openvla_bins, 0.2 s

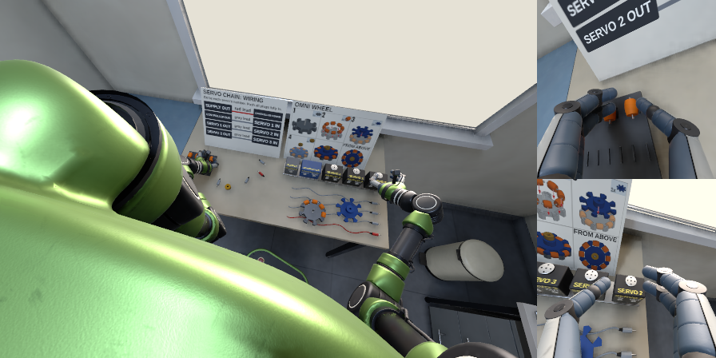R 476 -14 833, 24 -49 84, 95 -4 -30, 43, tips 0 -30 145, 12 29 147, -12 29 147. L -301 -114 1047, 4 -44 89, 82 52 22, 26, tips 0 22 145, 12 -21 146, -12 -22 147. Base. Camera 939, 0 -44 -90

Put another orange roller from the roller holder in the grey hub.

128 128 128 128 128 128 86 128 128 128 128 128 128 128 128 128 129 130 136 128 128 127 52 128 128 128 128 128 128 128 128 128 128 128 128
